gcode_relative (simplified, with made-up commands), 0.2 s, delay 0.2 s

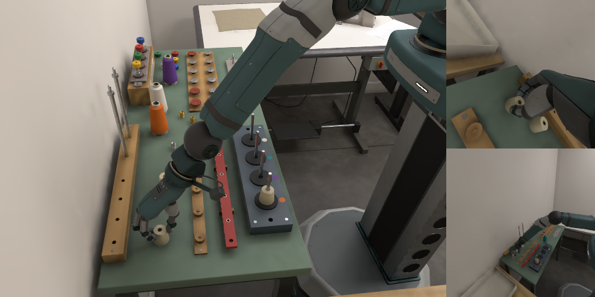R 736 217 865, 0 0 -100, 96 28 0, 21, tips 16 32 125, 23 67 124, 3 68 124. Base. Camera 669 683 1513, -11 -74 -67, -99 14 0

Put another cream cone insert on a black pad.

G91 G1 X-16.6 Y-8.0 Z21.9 A0.0 B0.0 C0.0 S6.1
